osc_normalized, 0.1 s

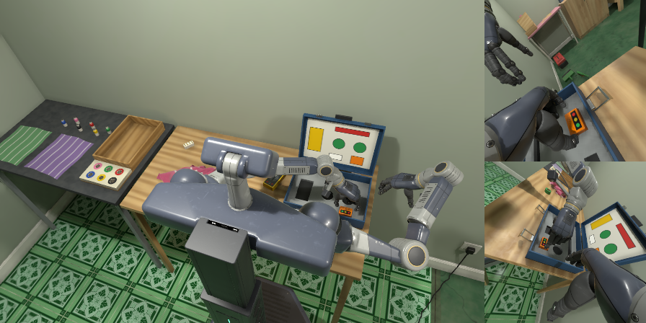R 450 -448 153, 0 0 -100, 28 96 0, 96, tips 15 -12 123, 21 106 124, 4 106 125, -13 107 122, -28 104 102. L 418 -281 64, -1 1 -100, -2 100 1, 40, tips 15 -8 124, 15 -84 125, 6 -43 74, -10 -40 66, -21 -39 60. Base. Camera -428 -274 1250, 59 32 -74, 37 -92 -10

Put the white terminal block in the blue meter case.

[0.000, 0.000, 0.000, 0.000, 0.000, 0.000, -1.00, 0.000, 0.000, 0.000, 0.000, 0.000, 0.000, 0.000, 0.000, 0.000, 0.000, 0.000, 0.000, 0.000, 0.000, 0.000, -0.004, 0.000, 0.077, 0.000, 0.000, 0.000, 0.07, 0.000, 0.024, 0.000, 0.000, -0.030, 0.000, 0.000, 0.000, 0.000, 0.000, 0.000, 0.000, 0.000, 0.000, 0.000, 0.000, 0.000, 0.000]
